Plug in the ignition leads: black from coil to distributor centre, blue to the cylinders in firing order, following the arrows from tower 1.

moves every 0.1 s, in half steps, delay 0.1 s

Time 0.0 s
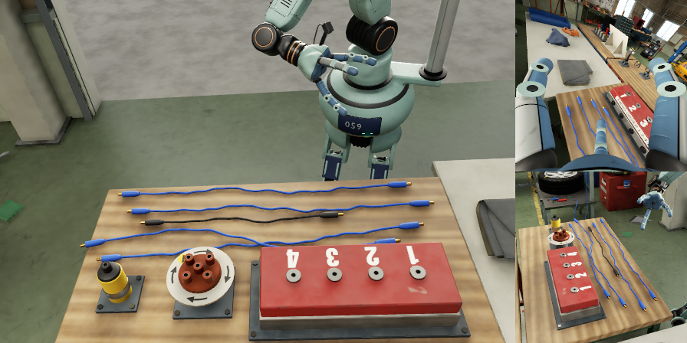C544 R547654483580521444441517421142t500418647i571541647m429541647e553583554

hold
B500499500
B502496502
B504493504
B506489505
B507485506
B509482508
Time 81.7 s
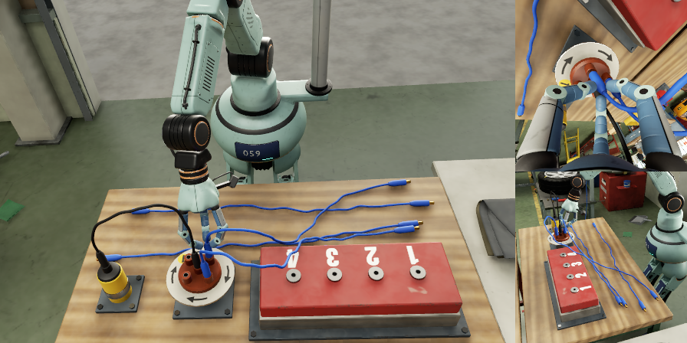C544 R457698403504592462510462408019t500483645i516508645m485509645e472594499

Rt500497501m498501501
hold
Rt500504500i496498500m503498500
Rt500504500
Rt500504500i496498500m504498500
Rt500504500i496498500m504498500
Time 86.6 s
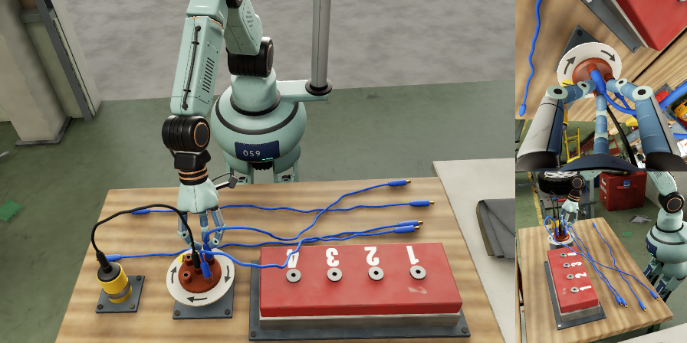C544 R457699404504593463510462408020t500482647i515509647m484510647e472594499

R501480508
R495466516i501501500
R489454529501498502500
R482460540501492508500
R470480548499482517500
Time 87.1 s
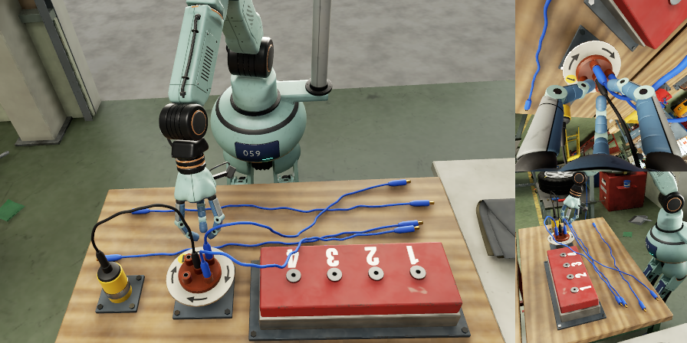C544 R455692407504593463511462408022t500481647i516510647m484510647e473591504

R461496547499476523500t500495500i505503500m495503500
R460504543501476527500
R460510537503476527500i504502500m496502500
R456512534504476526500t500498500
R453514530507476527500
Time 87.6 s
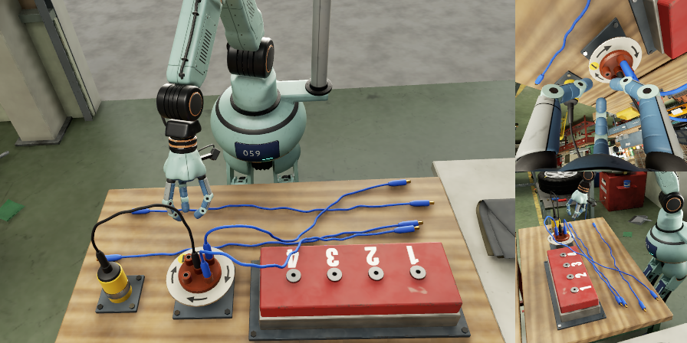C544 R446690418493592462534466412031t500477647i520512647m480512647e473586513

R454514526507476527500
R454516522507478527500
R454518520509478528500
R453520518511478528500
R452522514513478525500
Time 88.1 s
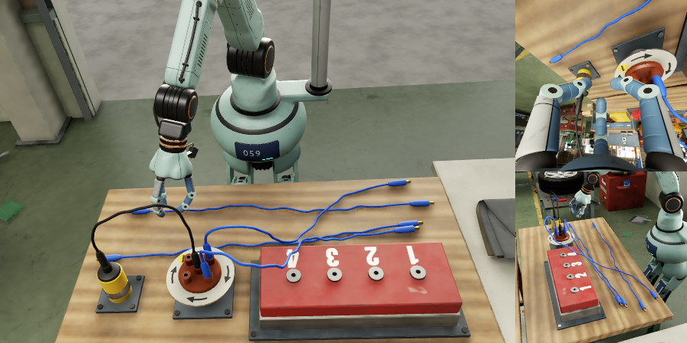C544 R432695426477591465562485423033t500476647i521512647m479512647e472586514

R453524509515480525500
R451524506515480527500
R453524503515480527500
R454526503517480526500
R456528500519482525500
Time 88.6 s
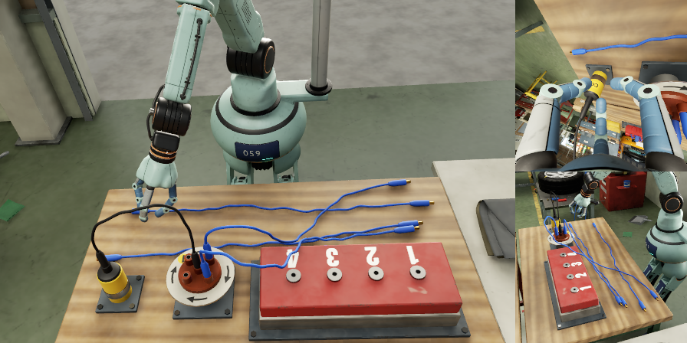C544 R419701429462588470577512437033t500476647i521512647m479512647e469589508

R457526497520482523500
R458528495522482522500
R460530494522482522500
R462532494524482522500
R461532492526482521500
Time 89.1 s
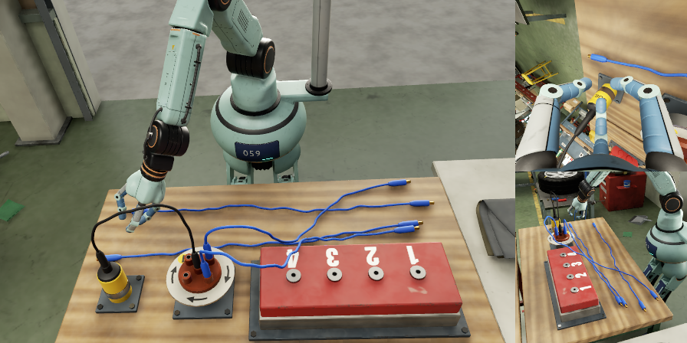C544 R407709428449583479581539457033t500476647i521512647m479512647e464596499

R463534491527484518500
R465538491527484518500
R469538489527484516500
R471538489528484514500
R473540490527486512500
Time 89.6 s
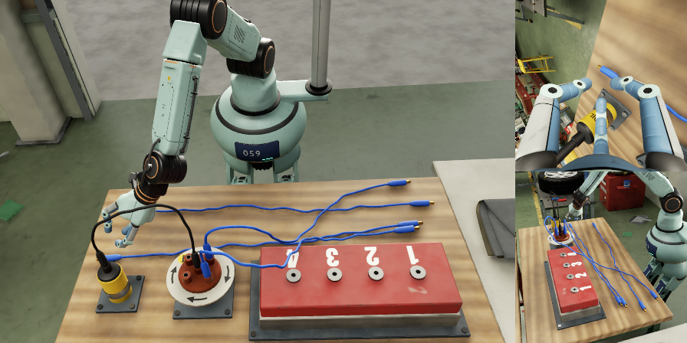C544 R397718427438578489578559480033t500476647i521512647m479512647e460607488

R477542493523490511500
R482540496517492507500
R489534497508496504500
R494524500
R498510501500500500500
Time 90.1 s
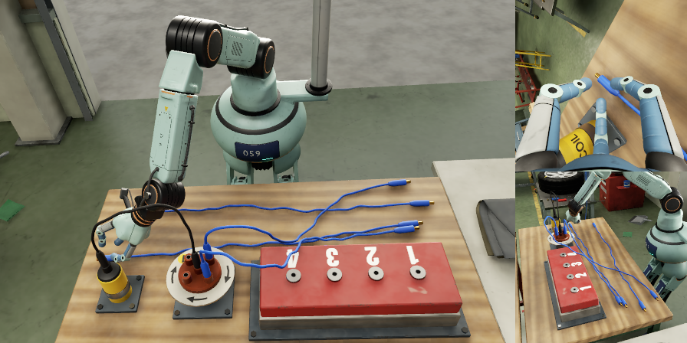C544 R391730425432573498573568502033t500476647i521512647m479512647e456618479

R498502501
hold
hold
R494512496500496500500t500503499i497498499m503498499
R491524491500492500500t500508497i491495496m509495496
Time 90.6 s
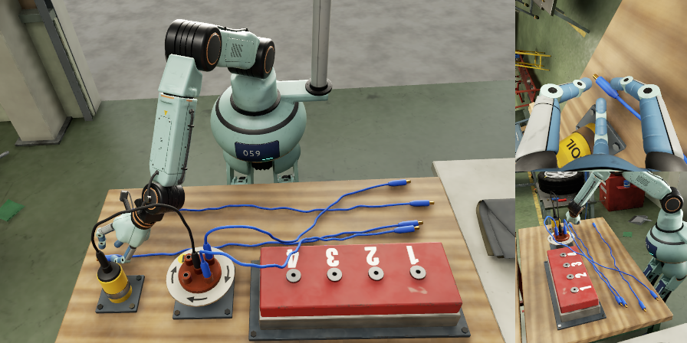C544 R390731425432573498573568502033t500476647i521512647m479512647e456619479

R491528492t500503499i497498499m504498499
R497524499498498501500t500506498i493496497m507496497
R500520500t500501501i500500502m500500502
R500516500i500500502m500500502
R500514500t500501502i504504503m496503503
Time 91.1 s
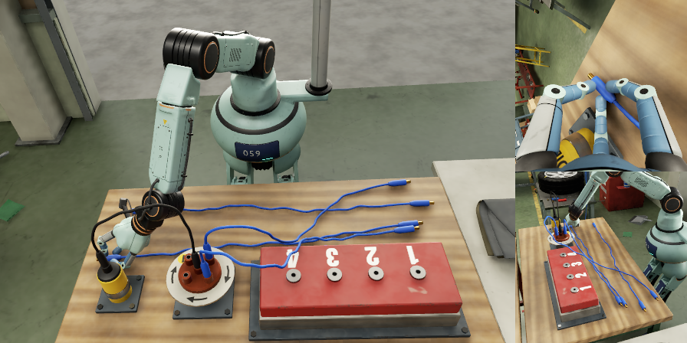C544 R389738424432573495573569504017t500483645i515507644m486507644e454624477

R500512500t500503501m496504501
Rt500504500
Rt500503499i497502500m503502500
Rt500504498i494500499m507499499
Rt500505498
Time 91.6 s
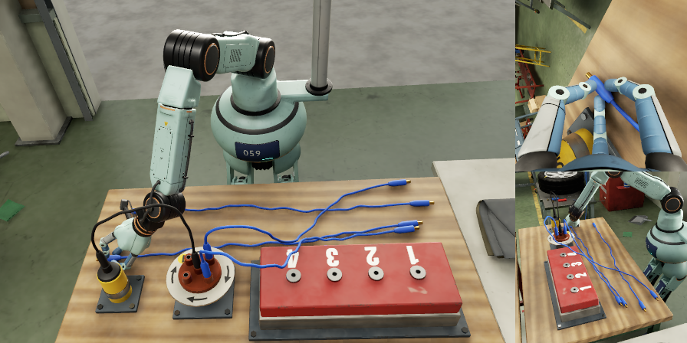C544 R389738424431573495572569504017t500484647i515505645m485506644e454624476

Rm506500499
Rt500506497i493501498m506500498
R498508501502500499500t500507496i492500497m507500497
R498500501t500508496i491500497m508499497
R498490501i490499496m509498496
R498472501t500507497i489497495m511497495
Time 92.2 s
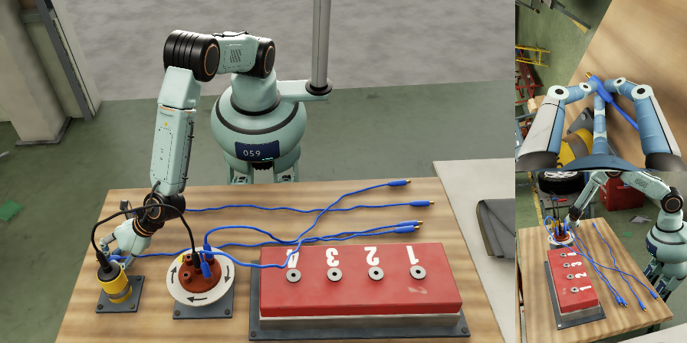C544 R389738423431573496572569505013t500486645i514505645m486505645e454624476

R502456499497500499500i488495493m513495493
R508444497489502493500i486495493m514494493
R513438494481504487500t500504498i485494492m515494492
R516440491475506481500t500505497i484494491m516494491
R519444487472506478500t500506497i483494490m517494490
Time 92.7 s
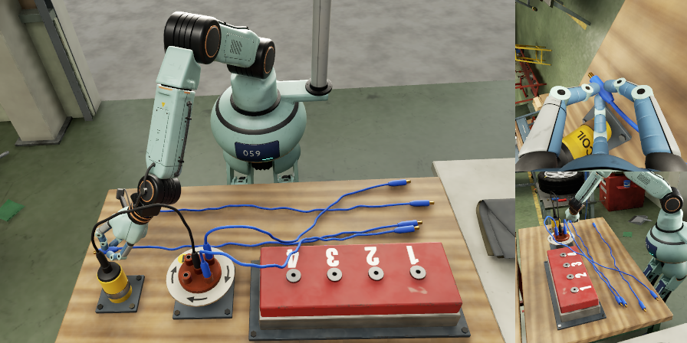C544 R390726422435575491576565499010t500489644i514505645m487505645e456615482

R523450486473506475500i482494490m518493490
R525454487474508473500
R525454485476508472500
R527454485478506472500i481495490m519494490
R530456484479506469500m519494489
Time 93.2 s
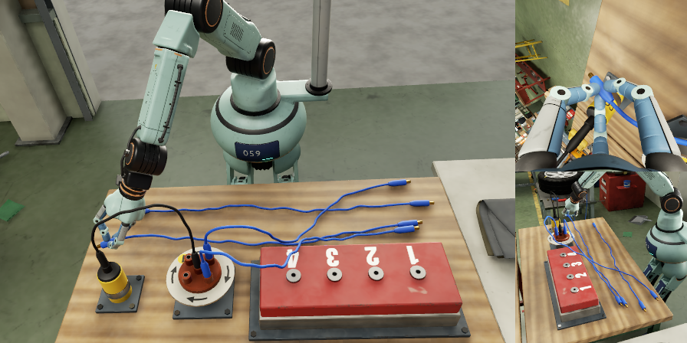C544 R396714419450583476587546480010t500490644i513505645m487505645e458602493

R533458485480508466500
R533460485482508466500t500505498i481495489
R534462482482508466500
R538464481484508465500i480495489
R540466482486508465500
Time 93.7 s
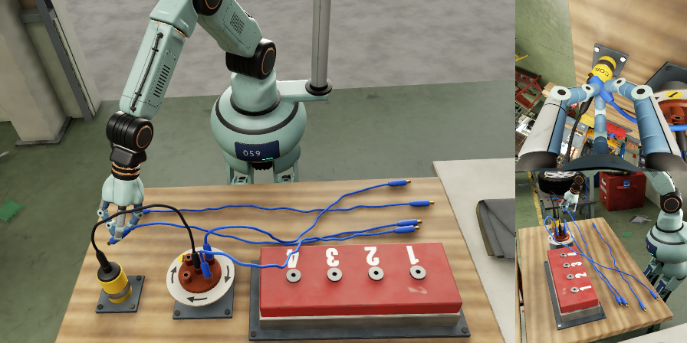C544 R406701413475589461594512467010t500490644i513505645m487505645e458596500

R540464482488508464500m520494489
R541466484490508463500i480496489
R544470485494508462500t500504498
R546474485496508461500m520494488
R548478486496508463500
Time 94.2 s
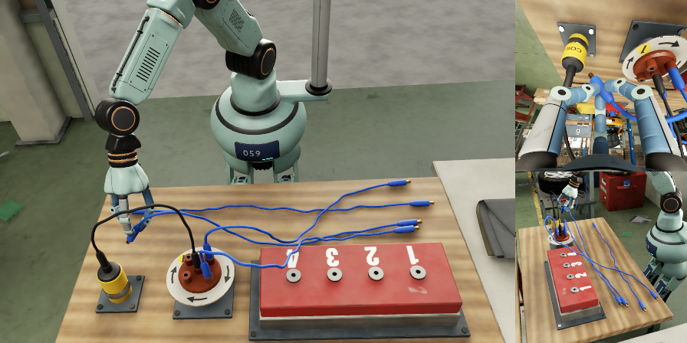C544 R418691409501589454588477459010t500490644i513505645m487506645e458594503

R548482486498508463500i479496488m520495488
R551488487500508462500
R551494489503508463500i479497489
R554502492504508463500t500503499i480497489m520495489
R552512493507506464500
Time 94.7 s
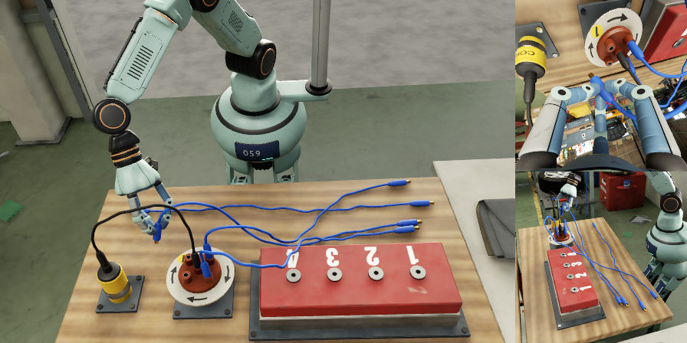C544 R432687405527583452572449452010t500490644i513505645m487506645e457596502

R545526496506506468500
R533536497506504475500i479497489
R519538500504502486500
R506532500t500502499
R500518500
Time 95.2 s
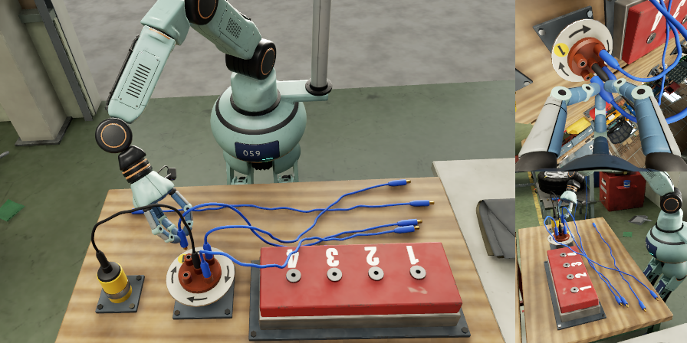C544 R443693404545577454555436446010t500490644i513506645m487506645e455601497

R498506501500500500500m520496488
Rm521496488
hold
R500500500
R498508507
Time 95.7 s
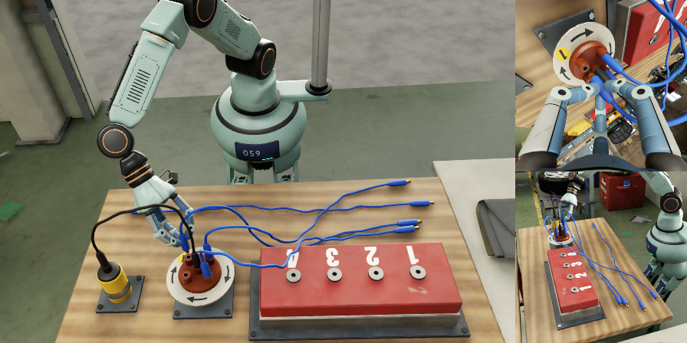C544 R443697404545577454554436446010t500490644i513506645m487506645e454602496

R498516513t500501499
R498518507t500501500
R501516497i479497488
R503514491
R504512486
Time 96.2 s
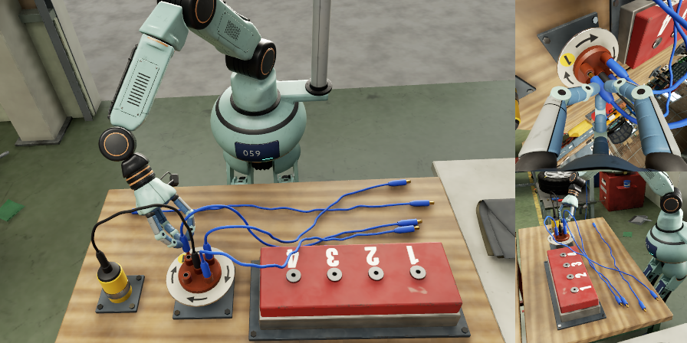C544 R443700406545577454554436446010t500490644i513506645m487506645e453602495

R501510491
R499508498
R501508502
R501508502
R499508503
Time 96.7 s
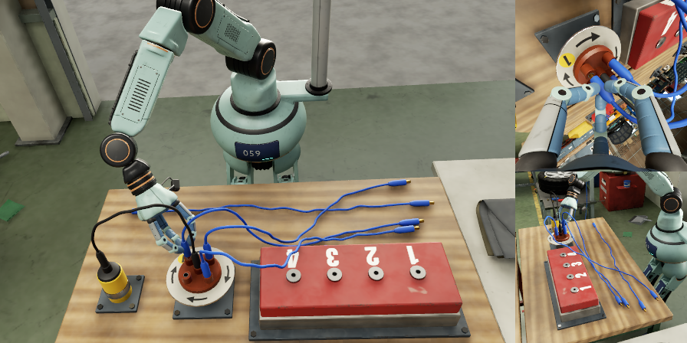C544 R443702404545577454554436446010t500490644i513506645m487506645e453604494

R499508503
R501508502
R502508499501500502500m521495488
R501508497
hold
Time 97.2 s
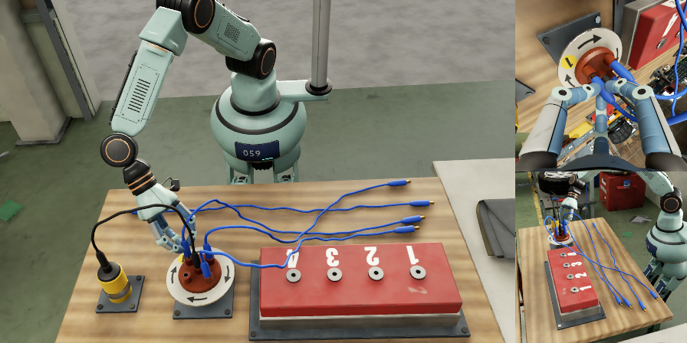C544 R443703405545577454555436446010t500491644i513507644m488507645e453604494

hold
hold
Ri488497495m512497494
Ri499500500m501500500
Rt500498500i502501500m498501500
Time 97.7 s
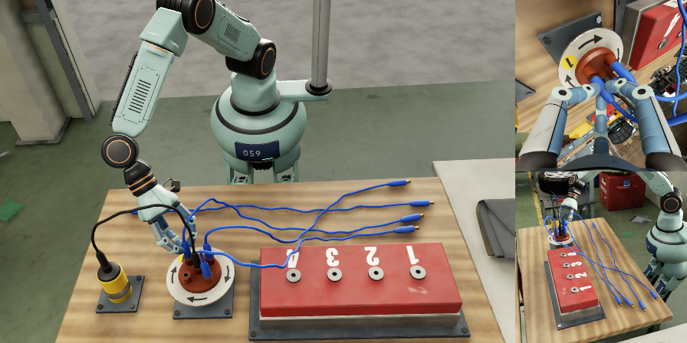C544 R443704404545577454555436446010t500490644i514507645m487507645e453604493

Rt500496500i502502500m497501500
hold
Rm499501500
R502496499503500501500m501500500
R504488501509500508500
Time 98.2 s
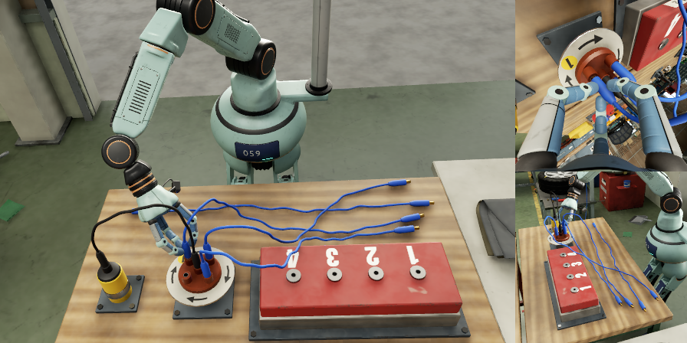C544 R443704404545577454555436446017t500487644i516508645m484509645e453604493

R506482500516500516500
R509474497522500520500
R510476492524500522500
R508484493523500520500i498498499
R505492496516500516500
